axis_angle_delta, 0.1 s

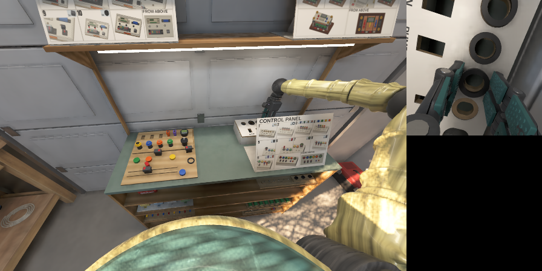R 798 -579 949, 0 1 -100, 100 -7 0, 40. Base. Head -10 44. Camera 132 -17 1518, 71 -12 -69, -17 -98 0

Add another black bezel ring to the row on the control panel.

position: 0.1 -0.5 -0.3; rotation: -0.61 -0.79 -0.04 0.4; gripper: 3.1
base: 0.0 0.0 0.0
